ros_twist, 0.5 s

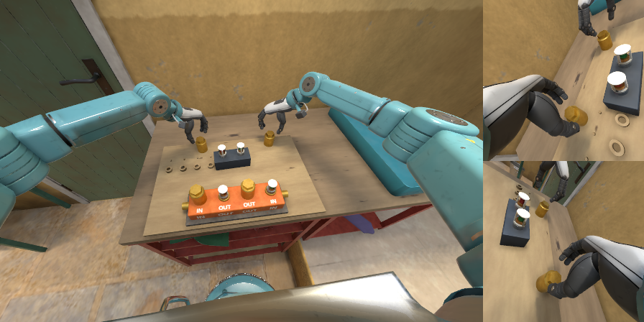R 653 -195 111, 0 1 -100, 62 78 0, 54, tips 15 13 124, 24 81 125, 6 81 125. L 643 94 118, -1 -1 -100, -83 56 0, 54, tips 15 -13 125, 24 -81 125, 6 -81 125. Base. Head -8 51. Camera 159 -10 536, 62 -8 -78, -13 -99 0

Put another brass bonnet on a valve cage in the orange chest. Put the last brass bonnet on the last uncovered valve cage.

right_twist: {linear: {x: 0.015, y: -0.007, z: -0.028}, angular: {x: 0.00, y: 0.00, z: 0.02}}
right_gripper: {position: 0.054}
right_thumb: {thumb_x: 0.000, thumb_y: 0.000, thumb_z: 0.000}
right_index: {index_x: 0.000, index_y: 0.000, index_z: 0.000}
right_middle: {middle_x: 0.000, middle_y: 0.000, middle_z: 0.000}
left_twist: {linear: {x: 0.036, y: 0.001, z: -0.039}, angular: {x: 0.01, y: 0.00, z: 0.06}}
left_gripper: {position: 0.054}
left_thumb: {thumb_x: 0.000, thumb_y: 0.000, thumb_z: 0.000}
left_index: {index_x: 0.000, index_y: 0.000, index_z: 0.000}
left_middle: {middle_x: 0.000, middle_y: 0.000, middle_z: 0.000}
cmd_vel: {linear: {x: 0.000, y: 0.000}, angular: {z: 0.000}}
head: {pan: 0.00, tilt: 0.00}
